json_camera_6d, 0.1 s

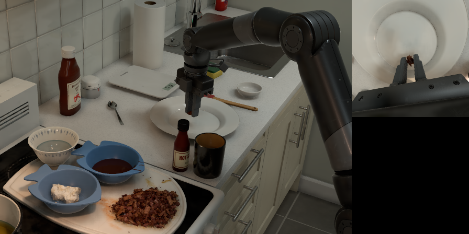R 48 -19 1618, -7 87 49, 65 41 -64, 17. Camera 809, 6 -87 -48
{"arm": {"position": [0.048, -0.019, 1.618], "rotation": [0.758, -0.278, 0.591, 0.649, 0.412, -0.639], "gripper": 0.017}}

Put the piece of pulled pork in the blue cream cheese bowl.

{"arm": {"position": [0.024, -0.027, 1.571], "rotation": [0.723, -0.298, 0.624, 0.688, 0.397, -0.607], "gripper": 0.014}}
